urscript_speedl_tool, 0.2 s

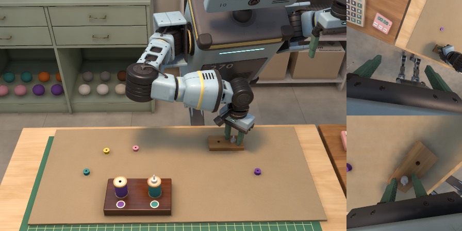R 206 957 950, -1 100 1, -78 -1 63, 37. L 474 636 1005, 0 100 0, -98 0 -19, 110. Base. Camera 996, 0 67 75, 100 0 0

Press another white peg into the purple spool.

speedl(in_tool([0.000, 0.000, 0.000, 0.00, 0.00, 0.00]), a=5) # right
rq_move(170) # right
speedl(in_tool([0.000, 0.000, 0.000, 0.00, 0.00, 0.00]), a=5) # left
rq_move(0) # left
set_base([0.000, 0.000, 0.00])
